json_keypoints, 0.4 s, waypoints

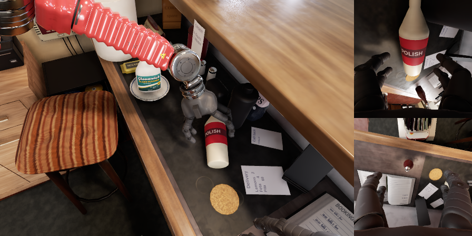R 441 -59 235, 0 0 -100, -1 100 0, 126, tips 18 -74 147, 18 74 147, -18 74 147, -18 -74 147. L 600 240 82, 19 -44 -87, 68 -58 45, 97, tips 19 57 147, 18 -56 146, -18 -56 146, -18 57 147. Camera 312 65 584, 38 44 -81, 79 -61 4
{"right": {"points": [441.8, -59.1, 355.2, 441.7, -131.9, 235.1, 440.8, 14.2, 235.4], "thumb": [18.4, -73.9, 146.7], "index": [18.4, 73.7, 146.7], "middle": [-18.4, 73.7, 146.7], "ring": [-18.4, -73.7, 146.7]}, "left": {"points": [577.0, 292.9, 187.4, 640.3, 205.6, 108.5, 560.1, 273.5, 56.3], "thumb": [18.6, 57.0, 146.8], "index": [18.4, -56.4, 146.4], "middle": [-18.4, -56.5, 146.4], "ring": [-18.4, 57.0, 146.6]}}

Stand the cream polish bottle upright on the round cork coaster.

{"right": {"points": [441.8, -59.2, 355.1, 441.7, -132.0, 235.0, 440.8, 14.1, 235.3], "ring": [-18.4, -73.6, 146.7]}, "left": {"points": [584.1, 275.2, 152.8, 637.8, 196.1, 67.6, 576.6, 247.8, 27.9], "thumb": [18.6, 43.7, 146.8], "index": [18.4, -39.6, 146.3], "middle": [-18.4, -40.7, 146.4], "ring": [-18.4, 41.1, 146.5]}}
